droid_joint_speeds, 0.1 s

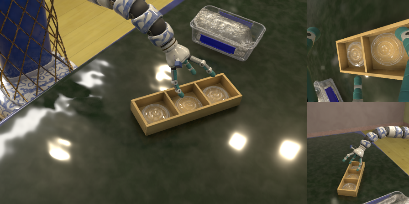R joints -39 34 15 0 9 -19 158, 1086 146 977, 63 32 -71, -63 -32 -71, 134, tips 0 -75 147, 65 37 147, -65 38 146. Torso joints 382. Camera 1734 -680 1951, -49 48 -73, 64 77 8

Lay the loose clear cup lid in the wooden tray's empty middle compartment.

[-0.39, -0.06, 0.27, 0.20, 0.11, -0.20, -0.05, 0.06, 0.000, 0.000, 0.000, 0.000, 0.000, 0.000, 0.000, 0.000, 0.000, -0.005]
